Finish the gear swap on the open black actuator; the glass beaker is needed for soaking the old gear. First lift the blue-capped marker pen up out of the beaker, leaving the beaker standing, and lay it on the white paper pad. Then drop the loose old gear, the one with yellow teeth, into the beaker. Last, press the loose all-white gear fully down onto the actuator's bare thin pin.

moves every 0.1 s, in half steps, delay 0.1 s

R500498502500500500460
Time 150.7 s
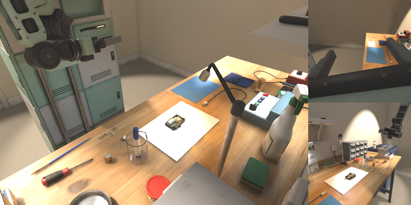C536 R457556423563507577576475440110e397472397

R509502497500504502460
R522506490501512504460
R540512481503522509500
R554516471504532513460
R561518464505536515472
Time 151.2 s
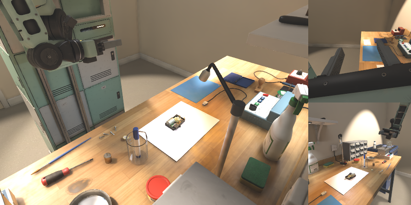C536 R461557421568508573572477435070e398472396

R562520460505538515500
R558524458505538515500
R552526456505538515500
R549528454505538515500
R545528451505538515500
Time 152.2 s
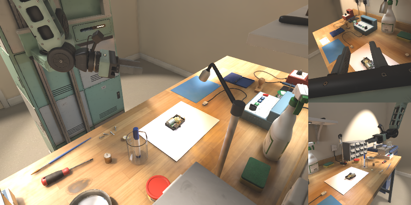C536 R486572397595527517518499402042e406474395

R511538449503538515500
R507538450503538517500
R502540452505538517500
R499540451505538515500
R492542454505540515500
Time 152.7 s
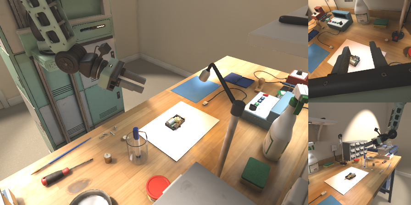C536 R489582384591540489487504401042e412476394

R487542457505538515500
R483542460505538515500
R482538464503534515500
R483532473502530513500
R481528478502526511500e544504518
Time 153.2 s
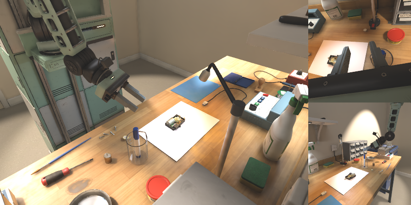C536 R486592373578551465457504410042e420479394

R481528482504522511500e577500544
R482526487505520509500e611500574
R484518489503518509500e622506593
R483518491503518507500e621518599
R484514489501518506500e617528606
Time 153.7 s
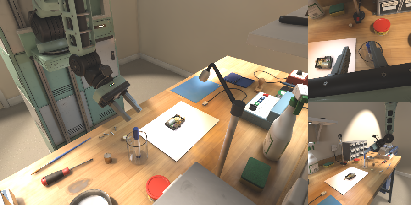C536 R481599369567558453441503419042e439480406

R484516487501518508500e617544610
R484514487501518508500e605552606
R489510492501514506500e572542576
R494502497500508502500
R498498500
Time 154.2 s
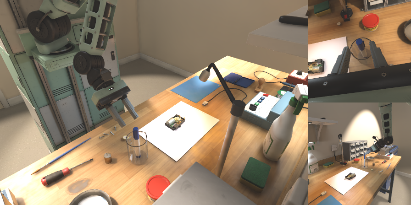C536 R478602366557562446431500428042e464489429

hold
hold
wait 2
R497498504
hold
hold
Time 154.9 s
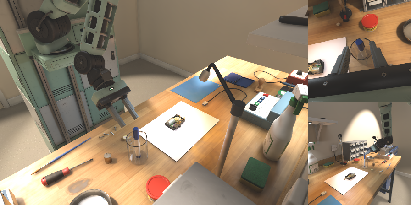C536 R478602366557562445431500428042e465490430

hold
R509514494e520524503
R519530485e539548509
R526542480e551568513
R522536480e546566516
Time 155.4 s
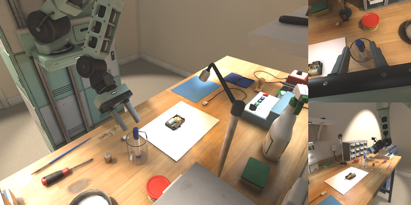C536 R480606364557562446431500428042e468494431

R514524488e530546511
Re513520506
hold
R500498502500500500469
hold
hold
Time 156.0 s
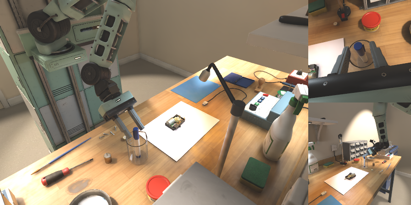C536 R483611361557562446431500428042e475503433

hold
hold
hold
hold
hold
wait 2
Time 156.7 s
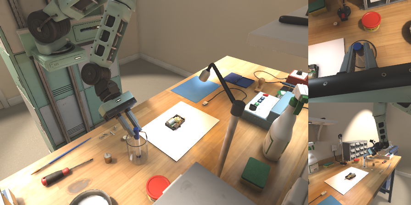C536 R483611361557562446431500428018e475503433

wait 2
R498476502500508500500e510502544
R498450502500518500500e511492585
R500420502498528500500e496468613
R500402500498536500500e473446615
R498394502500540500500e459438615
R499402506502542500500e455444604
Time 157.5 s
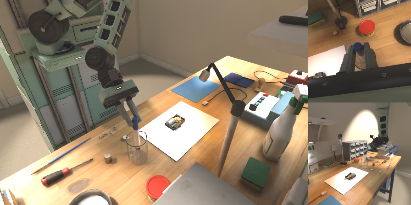C536 R483598361547562437420500440019e474498452

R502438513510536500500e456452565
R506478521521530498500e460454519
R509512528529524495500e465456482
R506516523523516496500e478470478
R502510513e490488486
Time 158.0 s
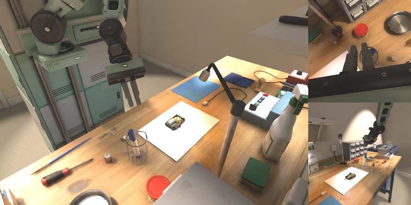C536 R484586365529570434406507466011e463485464

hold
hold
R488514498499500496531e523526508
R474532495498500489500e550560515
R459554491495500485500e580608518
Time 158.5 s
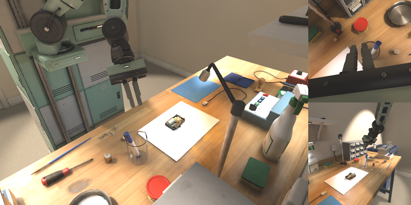C536 R483588366528572437405510470011e463484463

R453562490493500481500e591640514
R455558488493500481500e576632497
R465542492497498485500e549596484
R480522497497498491500e523548484
hold
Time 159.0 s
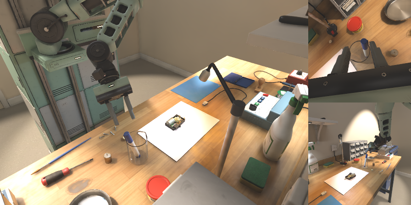C536 R474601363538565434408522469042e480512464

hold
hold
R503510494
R506520487
R510530479
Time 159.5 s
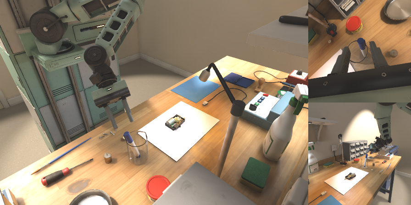C536 R473604362539564434408523468042e482515462

R512530478
R512530480
R509524483
R504514491
R502506498
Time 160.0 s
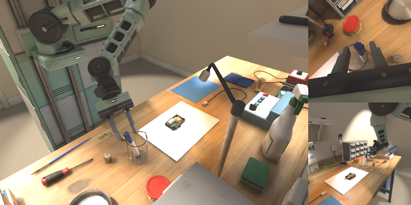C536 R476611357539564434408523468042e485522457

hold
R498498502500500500469
hold
hold
R500498502
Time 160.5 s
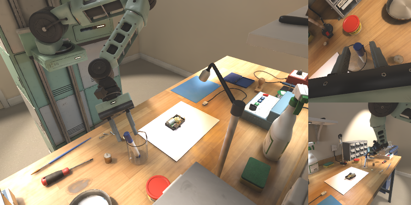C536 R476611357539565434408523468042e485523457

hold
hold
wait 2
R507494507495500507500e503520539
R514488513489500516500e503538574
R525482521484500524500e500548606
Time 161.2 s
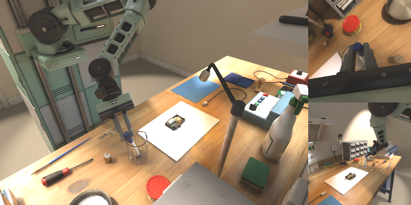C536 R476611357539565434408523468018e485524459

R527474521481502527500e491540608
R523454518486512522500e480506588
R512432510492524513500e474460565
R504414503497534506500e465400524
R500408502500540502500e451354489
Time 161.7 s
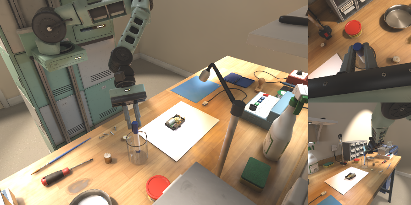C536 R482602361521562424404501474018e482528480

R499410504502542498500
R499424508507540497500
R503466519517532493500
R507508532528522489500e441402408
R511536539535516486500e453432408
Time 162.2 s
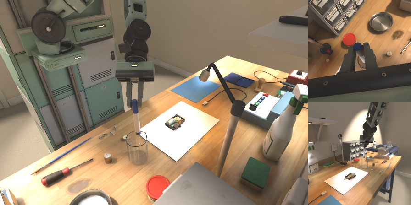C536 R483585363497566425400502506018e467490469

R513542543537514484500e451442398
R515540541537514484500e447450387
R515540543537514484500e449462387
R515540543537514484500e452474390
R517540544537514484500e456486393
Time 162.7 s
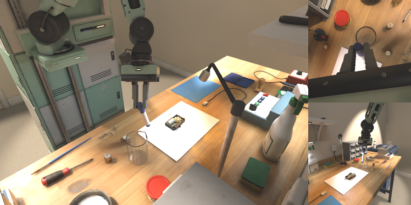C536 R486594372498585448403511521018e455477445

R517538542538514482500e458496395
R517538544538514482500e458504395
R517538544538512482500e459512397
R516540546537514484500e459522397
R517538544537514484500e458530395
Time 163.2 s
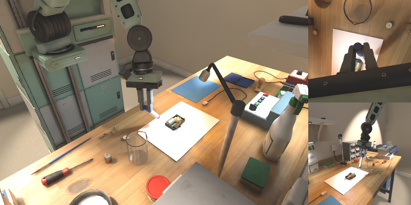C536 R490604383506597477408515536018e445476420

R517538544535514484500e456540393
R517538544538514482500e454550390
R517542544538514482500e452562390
R515544541538514482500e450574392
R515548539537514484500e448590391
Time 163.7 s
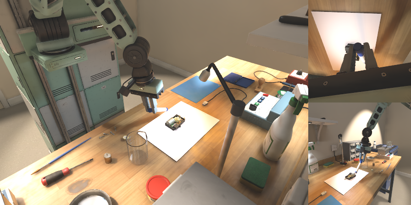C536 R495613393518598506415513551018e435486395

R514550535537514484500e447602395
R514552533538514482500e442616400
R513556531536514482500e441626410
R512556526535514484500e442630425
R508548522529512487500e451614445
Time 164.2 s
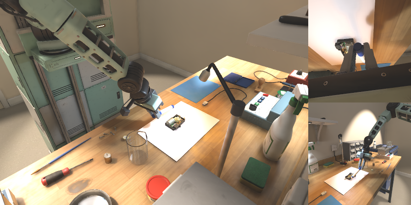C536 R498626401534589532423506564018e422511370

R507534517522508490500e464586465
R504518513513504494500e479552482
R501506506e489524492
hold
hold
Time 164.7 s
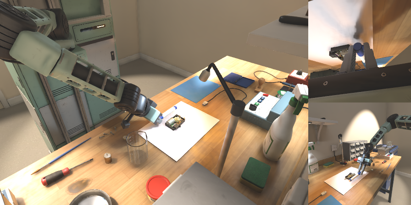C536 R500634404542579544428500569018e414530362

hold
R499508504
R499514504
R499518504
R500516502498500500513
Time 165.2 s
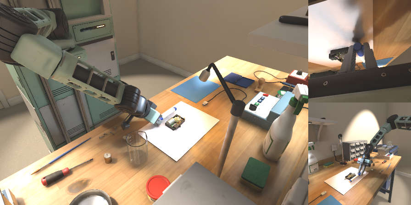C536 R500636404542579544428499569018e415531362

R500510502
hold
hold
hold
hold
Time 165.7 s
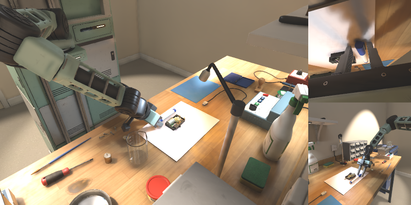C536 R500638404542580544428500569031e416532362

hold
hold
hold
R494474497
R489450492498500500503
R478440484489492502500
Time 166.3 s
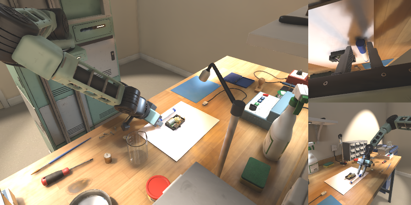C536 R499635403542580544428500569031e415532362

R471452483481484505500
R469472482472478507500
R468490484468478509500
R470502487466476510500
R468506484466476510500
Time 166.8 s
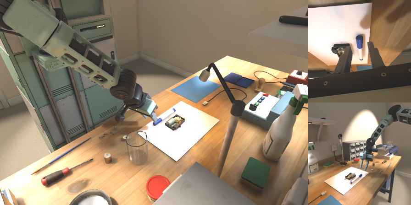C536 R493627399532589532418509557034e416514367

R468506484466476510500
R469504482466476510500
R471504483464474510500
R471504483466476510500
R474504485468478509500
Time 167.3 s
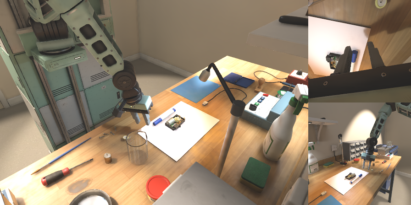C536 R485629394520597510407516534034e431498382

R474504485472480509500
R478502488474482508500
R478502488476484508500
R481500491477484506500e606506649
R480500488476484508500e598522647
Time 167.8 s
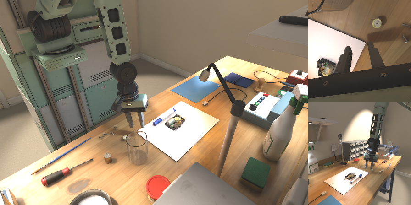C536 R479630390514599491402515516034e454490409

R478500486472480509500e591540650
R473502481466478510500e583560649
R473502481464476508500e575576647
R471500479464476510500
R471500479464476510500
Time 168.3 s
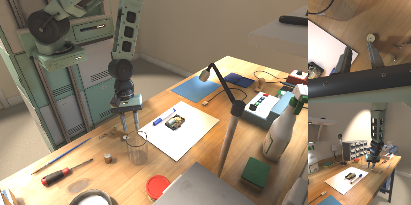C536 R474631387511595471401511497034e475500444

R473500481466476510500
R478500486470480507500
R484500489479486504500
R491500494487492502500
hold
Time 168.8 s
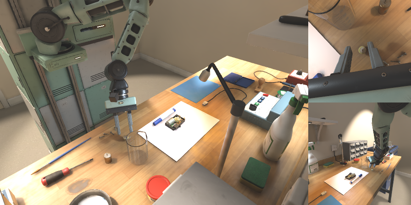C536 R469631382513586450403501477034e483523470

hold
hold
R498512502
R498526502
R498536502
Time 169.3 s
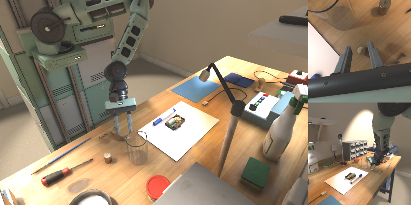C536 R468632382513585448403500476034e484526472

R498534502e508548510
R498522502e505534507
Re501516504
hold
R498498502500500500478
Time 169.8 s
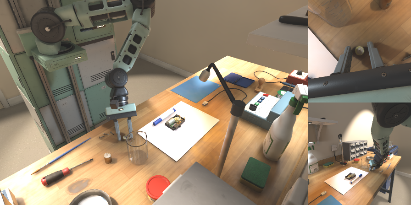C536 R468638382513585448403500476034e485534473

hold
hold
hold
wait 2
R500498500500500500494
hold
